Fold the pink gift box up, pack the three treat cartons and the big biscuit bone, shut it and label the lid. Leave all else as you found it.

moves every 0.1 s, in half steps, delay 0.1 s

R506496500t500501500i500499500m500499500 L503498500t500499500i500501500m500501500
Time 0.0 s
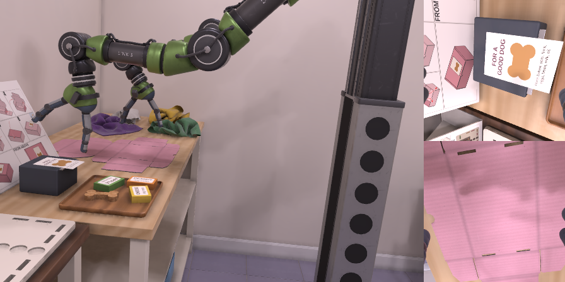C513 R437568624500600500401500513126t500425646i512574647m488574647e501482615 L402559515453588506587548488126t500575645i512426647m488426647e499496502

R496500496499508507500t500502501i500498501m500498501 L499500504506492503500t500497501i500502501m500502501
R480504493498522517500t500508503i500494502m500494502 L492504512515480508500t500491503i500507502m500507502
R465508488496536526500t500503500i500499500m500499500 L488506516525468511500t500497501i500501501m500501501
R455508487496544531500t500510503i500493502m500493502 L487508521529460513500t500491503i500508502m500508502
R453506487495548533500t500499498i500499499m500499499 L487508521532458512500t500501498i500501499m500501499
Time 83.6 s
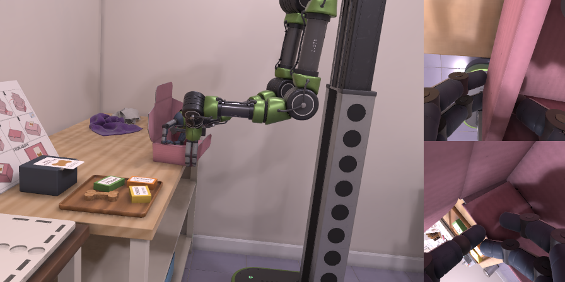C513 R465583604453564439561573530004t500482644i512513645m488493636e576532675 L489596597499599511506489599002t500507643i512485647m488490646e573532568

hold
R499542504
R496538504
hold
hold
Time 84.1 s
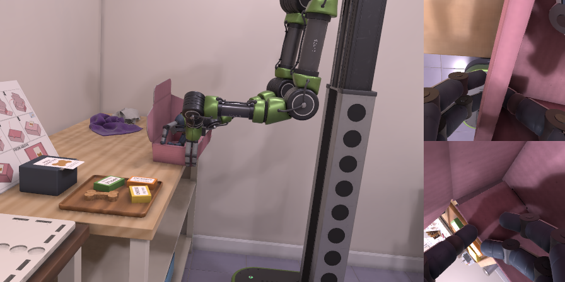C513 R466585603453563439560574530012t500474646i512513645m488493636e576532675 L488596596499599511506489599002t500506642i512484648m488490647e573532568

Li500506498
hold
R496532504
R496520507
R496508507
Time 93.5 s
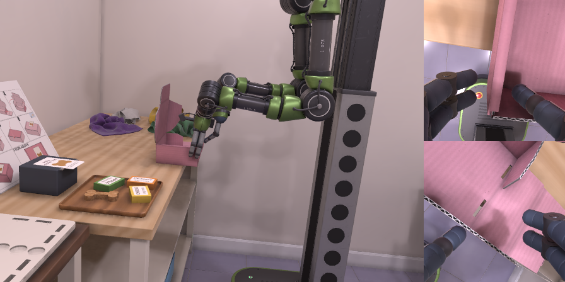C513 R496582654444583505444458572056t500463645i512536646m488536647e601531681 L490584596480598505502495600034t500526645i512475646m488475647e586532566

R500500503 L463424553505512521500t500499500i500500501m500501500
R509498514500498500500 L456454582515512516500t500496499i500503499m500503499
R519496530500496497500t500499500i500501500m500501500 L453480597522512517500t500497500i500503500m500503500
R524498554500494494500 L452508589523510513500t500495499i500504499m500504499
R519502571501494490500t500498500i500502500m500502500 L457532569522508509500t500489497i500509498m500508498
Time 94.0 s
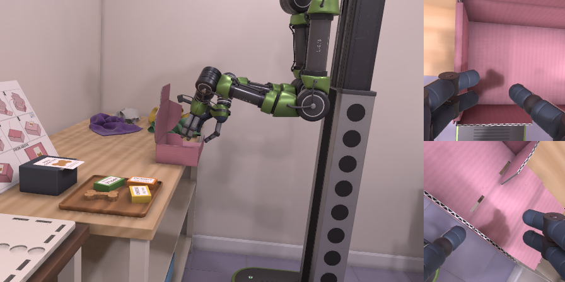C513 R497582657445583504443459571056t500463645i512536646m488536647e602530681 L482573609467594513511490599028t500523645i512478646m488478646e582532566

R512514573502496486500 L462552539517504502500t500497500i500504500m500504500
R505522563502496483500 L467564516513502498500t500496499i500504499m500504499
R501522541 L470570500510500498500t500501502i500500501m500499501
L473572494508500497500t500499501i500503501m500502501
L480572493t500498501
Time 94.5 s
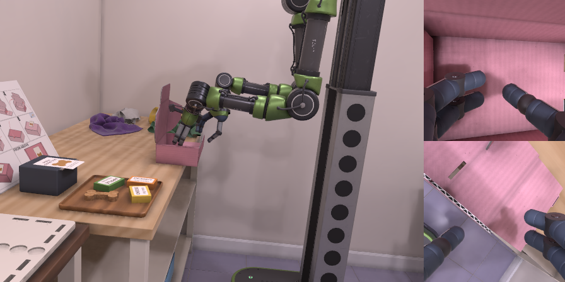C513 R498586669452588502437464569059t500461645i512537646m488538647e601531677 L474584616467591523514480597017t500517644i512483646m488483645e575532568

R503500503501500499500 L487568494t500497501i500504501m500503501
L491566495t500497500i500504500m500504500
R503498500 L496562496t500495499i500505499m500504499
L497544497t500489496i500509497m500509497
L501534499t500488495i500510496m500505500
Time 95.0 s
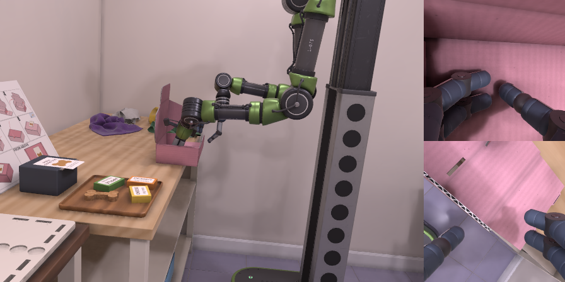C513 R499586669453588503437464569059t500461645i512537646m488538647e600531677 L471596614467591525514478597004t500512645i512489646m488493642e570532569

Li500507497m500499503
Lt500506503i500495502m500489507
Lt500507504m500486508
Lt500509504i500493503m500483509
Lt500510504m500480510
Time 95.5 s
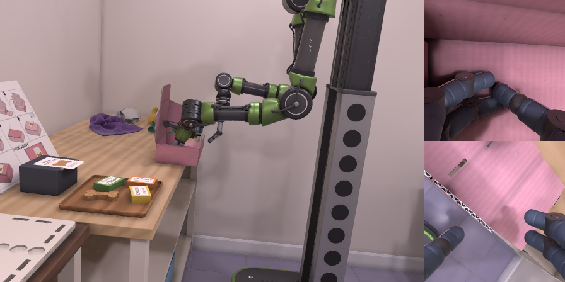C513 R499586669453588503437464569059t500461645i512537646m488538647e600531677 L471597615467591526514478597000t500508643i512491645m488500640e569532569

Lt500510505i500496502m500477511
R497500500 Lt500510505i500495502m500474512
R494502500 Lt500510504m500471512
Li500495501m500469512
Li500495501m500466512
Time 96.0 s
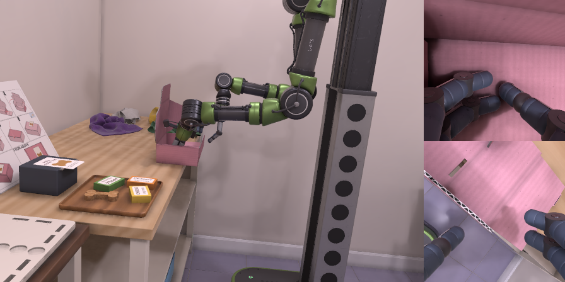C513 R499586669453588503437464569059t500461645i512537646m488538647e600531677 L471596615467591526514477596003t500515647i512490646m488499641e569532569

Lm500464512
Lt500501500m500462512
Lt500499500m500460512
Lt500496499i500496502m500459512
R487502502499500499500 L503524500498500490500t500494498i500496502m500458511
R468504509494500497500 L497524500497500476500m500456511
R445508513486504495500 L494524500495500463500m500455510
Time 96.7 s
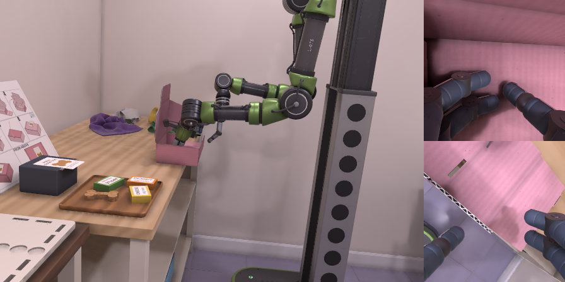C513 R498586669453588503437464569059t500461645i512537646m488538647e599531677 L471596615468591526514477596006t500516647i512488647m488498642e569532569

R428508511474510493500 L492524500495500455500m500455510
R425510503465518488500 L490522499496500451500m500455509
R429512492457526482500 L491522498496500451500m500455508
R442514480455536478500t500501501 L493522496496500456500
R456514471456542477500 Li500496503m500458507
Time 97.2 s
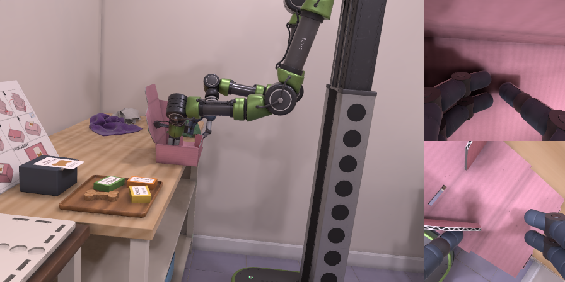C513 R487588670458590491441480578060t500460645i512538646m488538647e585532677 L470596616493597524507476597007t500514646i512488646m488491645e555530571

R471512460463550475500 Lm500460506
R483508453472554472500t500501500 Lm500462506
R498506445481556470500
R509502439493558469500 Li500495504m500463506
R523500435503556470500
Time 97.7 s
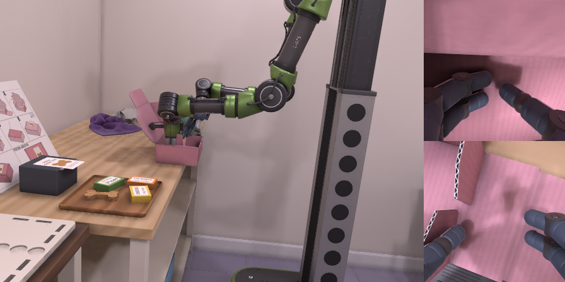C513 R482590663469593481469509595058t500462646i512538646m488538647e578532678 L469595616503597523504477597008t500514646i512489646m488487646e549528572

R539498436511552472500t500499500 L504526496500502494500i500494504m500464506
R551498441516548477500
R555496445517542481500 Lm500465506
R546496458514532488500
R530498473507520493500t500499500 Li500493504m500466506
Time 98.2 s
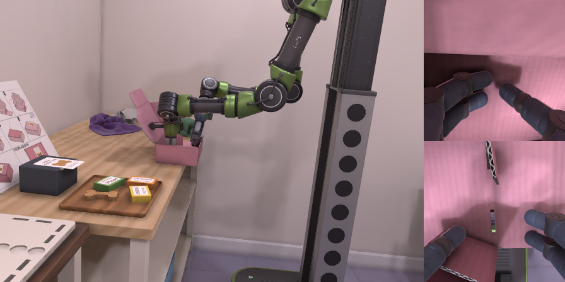C513 R489590652483598496506505600058t500462646i512538646m488538647e585532678 L469595616503597523504477597008t500514646i512489646m488487646e549528572

R506488484504506501500t500501500i500499500m500499500
R485470489502496513500 Li500492504m500467506
R477442498491492519500t500502500i500498500m500498500
R483414519474494517500t500508498i500494499m500494499 Lm500468506
R496420555458500508500t500514497i500489498m500489498
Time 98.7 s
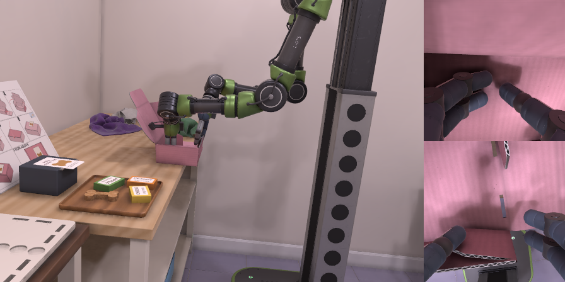C513 R491586648480598500512503599057t500463646i512537646m488537647e589532679 L469595616504597523504477597008t500514646i512489646m488487646e549528572

R508450602449506497500t500520495i500484497m500484497 Li500491504
R517488636444512490500t500511498i500490499m500490499 Lm500469506
R521514656444514487500t500491503i500505502m500505502
R518538659445516486500t500487504i500508503m500508503 Li500490504m500470506
R514562652448516486500i500507502m500507502
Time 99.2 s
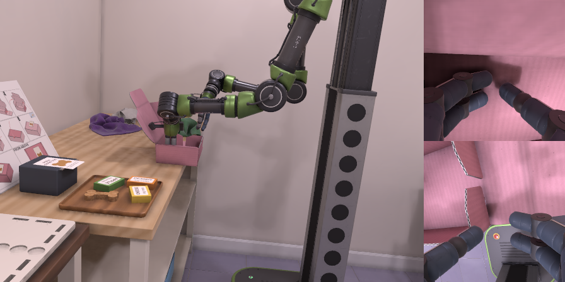C513 R493577666479593469516534593028t500478643i512524645m488524645e590532676 L469595616504597523504477597009t500514646i512489646m488487646e549528572

R508580631454514485500t500497500i500502500m500502500
R503588602461512489500 Lm500471507
R498586565471508493500 Li500489504
R492580530480504495500 Lm500472507
R490560496489500498500 Lm500472506
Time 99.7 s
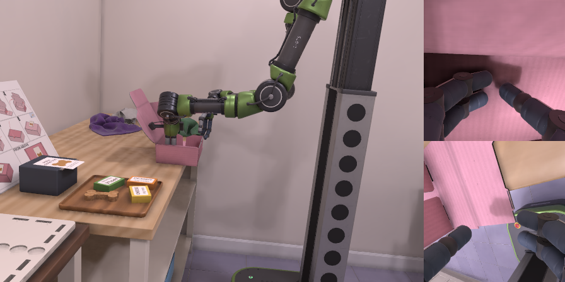C513 R495590690482580443527559576045t500468645i512530646m488531647e575532684 L469595616504597523504477597008t500514646i512489646m488487647e549528572

R488536468493498499500
R486514450 Li500488504
R487502440497500500500
R489498447 Lm500473506
hold
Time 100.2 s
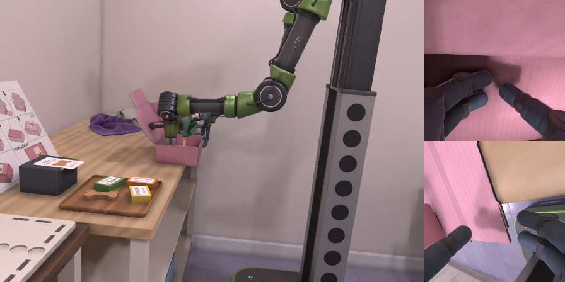C513 R493598685483577438527564572045t500468645i512530646m488531646e571531686 L469595616504597523504476597008t500514646i512489646m488487647e549528572

hold
Li500487504
R497500497
hold
Lm500474507
Li500486504
hold
R497502497 Lm500474506
hold
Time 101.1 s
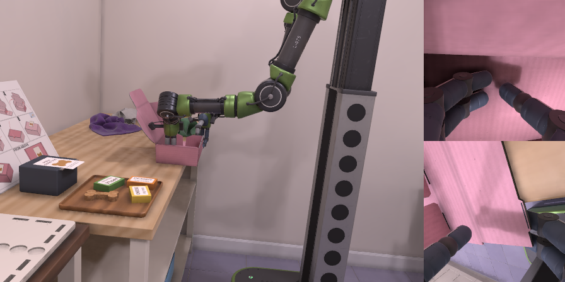C513 R493597681482576438527564571045t500468645i512530646m488531646e573532684 L469595615504597523504477597008t500514646i512489647m488487647e549528572

Lm500474506
Li500486504m500475506
hold
Li500485504
hold
R497496497
R497472495501500496500 L505530497
R494444492501498493500t500499500i500501500m500501500 L507532495
R490416481503496494500 Lm500476506
R487398470506494500500 L508532497i500484504
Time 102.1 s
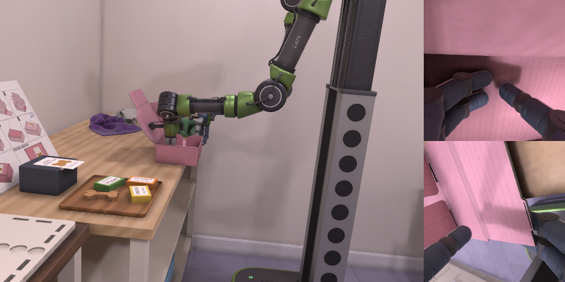C513 R492592680484577438529563572046t500468645i512531646m488531647e574532683 L469595615504597523504477597008t500514646i512489646m488487647e549528572

R485392454507492504500
R483392441505490507500
R479400427501484511500
R480410415495482514500 Li500484504
R481426402488480516500m500497500
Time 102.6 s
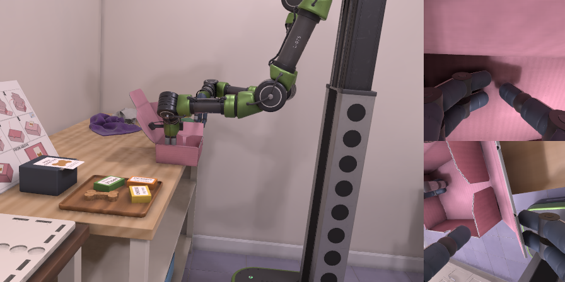C513 R489572670485579440521562576048t500468645i512531646m488534647e578532680 L469595615504597523504477597009t500514646i512488646m488487647e549528572

R483442393482480517500m500499499
R486462390478480515500t500504500i500497500m500496500
R487480394475480515500t500506499i500495499m500494499 Lm500477506
R490498413475484513500t500505499i500496499m500495499
R494512432478488512500t500504499i500496499m500495499
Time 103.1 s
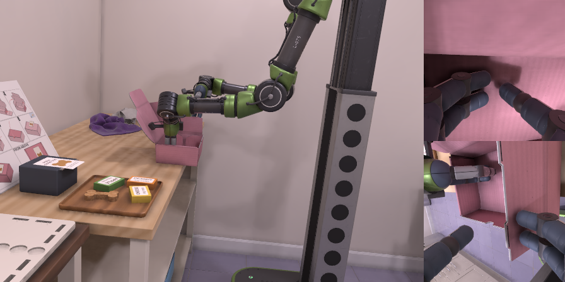C513 R487562650486570430504571570042t500472645i512529646m488532646e578532679 L469595615504597523504477597009t500514646i512488646m488487647e549528572

R496522451482492508500t500503500i500497500m500494499 Lm500477505
R496530459486494506500t500503500i500497500
R497538465489496503500t500504500i500496500m500493500
R496544472t500505499i500495500m500494500
R498542493499500501500t500506499i500495500m500494500 Lm500477506
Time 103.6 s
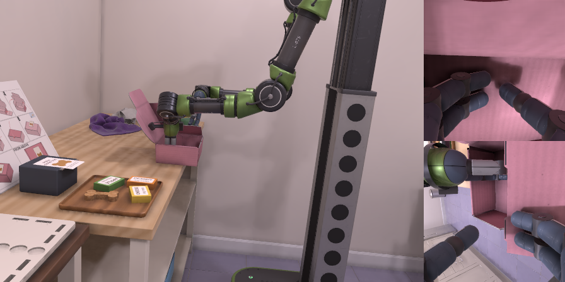C513 R486566640487561422496578562031t500477644i512524645m488526645e576532679 L469595615504597523504477597009t500514646i512488646m488487646e549528572

R498538517506502500500t500506498i500494499m500494499 Li500484505
R499532534521504500500t500507499i500494499m500494500
R499528543538506499500t500504500m500499501 Li500484506
R499526537555508501500t500493503i500504502m500508504
R499524531567510501500t500489503i500508502m500514504 Lm500478507
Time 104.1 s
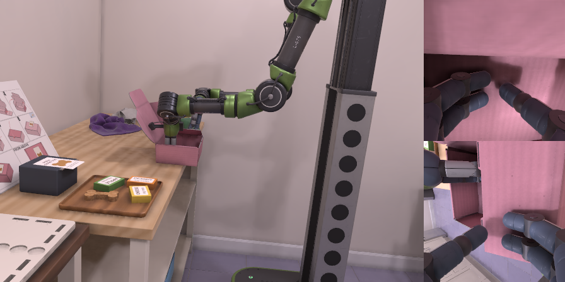C513 R486573645485569430497571570013t500485643i512517645m488514643e576532679 L469595615504597523504477597009t500514646i512488646m488487646e549528572

R498520523562512502500m500517504
R497512519552512501500m500517504
R499510516538512502500t500495500i500506500m500521503 Li500484506
R499508513528510501500t500497500i500504500m500521503
R500506508520510502500t500494500i500506500
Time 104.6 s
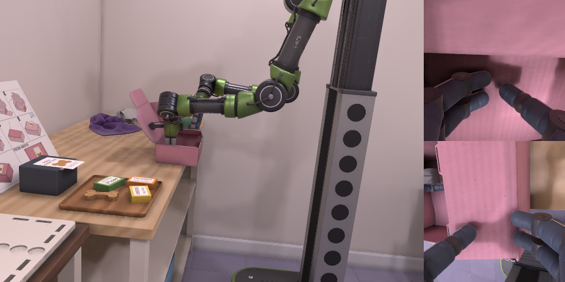C513 R486576650481590460503541591039t500472645i512526647m488531648e582532678 L469595615504597523505477597008t500514646i512488646m488488647e549528572

R499504507513508504500t500494500i500505500m500500499
R500508506502508504500t500492500i500506500m500497499
R499512504489506506500t500492500i500505500m500498499
R499520501475506507500t500493500i500504500m500499500 Li500483506
R499524499465504509500t500498500i500499500 Lm500478506
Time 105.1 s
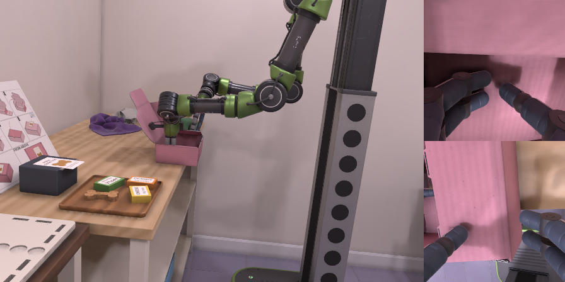C513 R487577652476590464507538592053t500464645i512533647m488535647e586532677 L469595615503597523505477597008t500514646i512488646m488488647e549528572

R497524492466504507500t500506500i500496500m500496500
R497520489473504506500t500514498i500490498m500491498
R497514489483502504500t500521496i500486497m500486497
Rt500500501i500502500m500501500 Li500483505m500478505
hold
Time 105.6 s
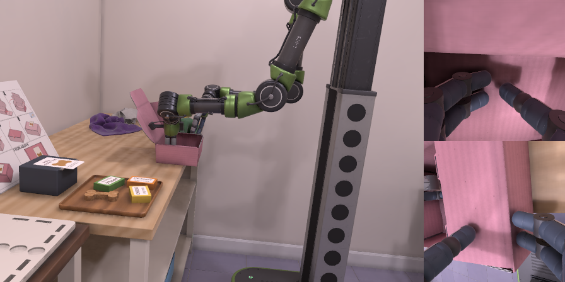C513 R487581650471581449506555583034t500475643i512525645m488529645e587532677 L469595615503597523504477597008t500514646i512488647m488488647e549528572

R497506495500500500500t500488503i500509502m500505502
Rt500492501i500504501m500503501 Li500483505
Rt500495500
R497502497503500500500t500500499i500499500
R497508492514500496500t500508498i500495499m500495499 Lm500479505
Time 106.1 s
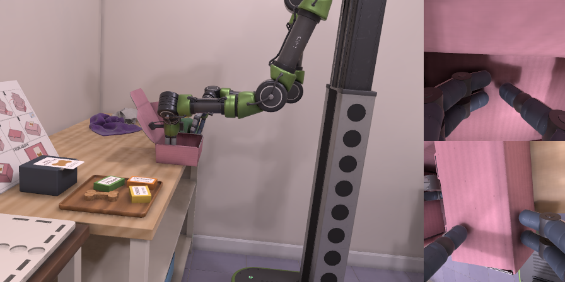C513 R487581650471580448506556583052t500463646i512533647m488534647e587532677 L469595615503597523504477597009t500514646i512488646m488488647e549528572

R496514486528498493500t500509499
R496524483545498492500t500508499 Li500482505
R496534483558496490500
R496544486562498491500m500496500
R495552490558498493500
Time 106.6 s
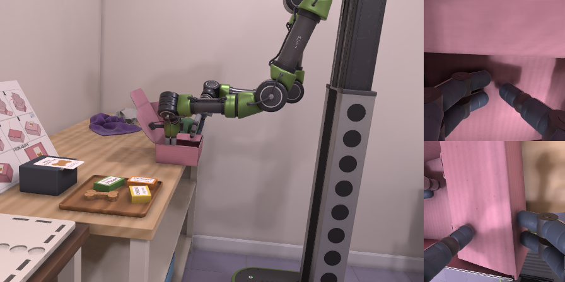C513 R487585648476592469507534594042t500471644i512529646m488532646e587532677 L469595615503597523504477597009t500514646i512488646m488487647e549528572

R497554495547500496500
R497554500535500497500t500502500i500495499m500495499
R499540504521500497500
R497526506t500503500i500495500 Li500482506
R498514509506498500500t500504500i500496500m500496500 Lm500480506
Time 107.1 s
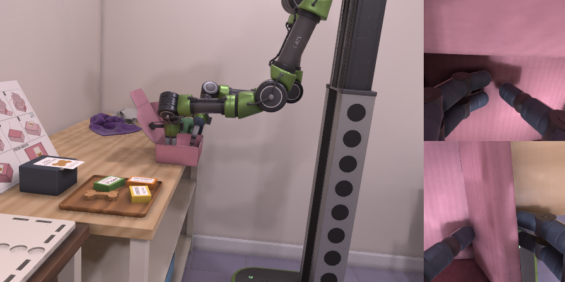C513 R487594648478597494507508599038t500473644i512527645m488528646e585532678 L469595615503597523504477597009t500514646i512488646m488487647e549528572

R498508509t500505499i500496500m500495500
R498504509503498500500t500506499i500496500m500495500
R498504509501498499500t500507498i500495499m500494499
R498504509501498499500t500508498i500495499m500495499
R496502510t500509498i500494499m500494499
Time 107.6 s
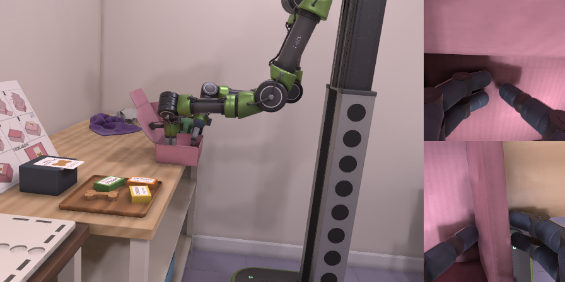C513 R487595650479598496506506600027t500477644i512521645m488522645e585532678 L469595615503597523505477597008t500514646i512488646m488488647e549528572

R498502509501498499500t500509498i500494499m500495499
R498502509t500508498i500495499m500495499 Lm500480505
Rt500509498i500495499m500495499
R497502506t500511497i500494499m500494499 Li500481506
Rt500513496
